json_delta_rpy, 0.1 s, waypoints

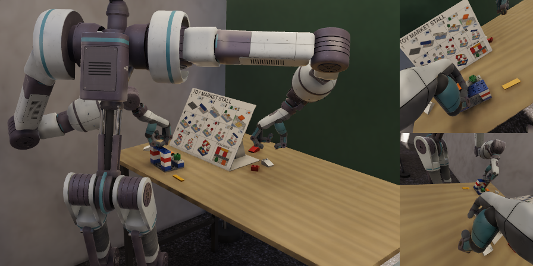R 335 -517 131, -12 -2 -99, 2 100 -2, 23, tips 24 28 133, 25 89 135, 9 54 93. L 391 -55 93, -10 -6 -99, -69 73 3, 0, tips 23 -50 132, 28 -63 133, 8 -54 83. Base. Camera -1552 -538 826, 94 15 -32, 16 -99 0

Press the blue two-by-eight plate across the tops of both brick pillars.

{"right": {"position": {"x": 28.3, "y": -9.8, "z": -8.6}, "rotation": {"roll": 0.2, "pitch": 0.1, "yaw": 0.4}, "thumb": {"thumb_x": -0.2, "thumb_y": 0.2, "thumb_z": 0.6}, "index": {"index_x": -0.1, "index_y": 0.0, "index_z": -0.1}, "middle": {"middle_x": 0.0, "middle_y": 0.2, "middle_z": -0.4}}, "left": {"position": {"x": 2.9, "y": 6.0, "z": 15.9}, "rotation": {"roll": -0.1, "pitch": 0.0, "yaw": 0.0}, "thumb": {"thumb_x": 3.2, "thumb_y": -7.6, "thumb_z": -4.6}, "index": {"index_x": 1.6, "index_y": 5.8, "index_z": -4.1}, "middle": {"middle_x": 0.0, "middle_y": 0.1, "middle_z": -1.4}}, "base": {"forward": -0.1, "left": -0.2, "turn_left": 0.0}}
